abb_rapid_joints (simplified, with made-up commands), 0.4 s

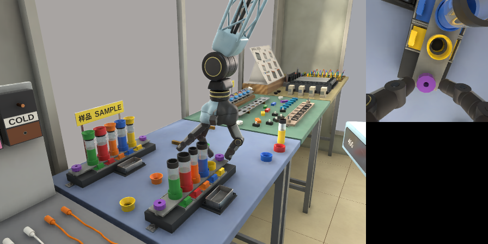R joints 7 23 -9 131 7 26 -14, 522 -121 69, 1 -1 -100, 99 -12 1, 35, tips 0 -30 176, 30 125 157, 0 28 178, -30 120 161. Torso joints 505. Base. Camera 428 648 426, 25 -92 -31, -97 -25 -4
MoveAbsJ [7.0,22.8,-8.5,131.0,7.0,26.2,-14.1], v10, fine, tool0;
g_MoveTo 35.4;
Set_thumb [0.0,-30.3,175.8];
Set_index [30.3,124.6,157.0];
Set_middle [0.0,28.4,177.9];
Set_ring [-30.3,120.2,160.9];
Set_torso [504.7];
Set_base [0.0,0.0,0.0];

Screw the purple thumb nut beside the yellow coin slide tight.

MoveAbsJ [12.9,22.9,-1.8,131.0,0.7,25.7,-37.8], v80, fine, tool0;
g_MoveTo 35.9;
Set_thumb [0.0,-30.7,175.4];
Set_index [30.3,124.7,157.1];
Set_middle [0.0,28.0,177.0];
Set_ring [-30.3,123.4,157.7];
Set_torso [503.9];
Set_base [0.1,0.0,0.0];
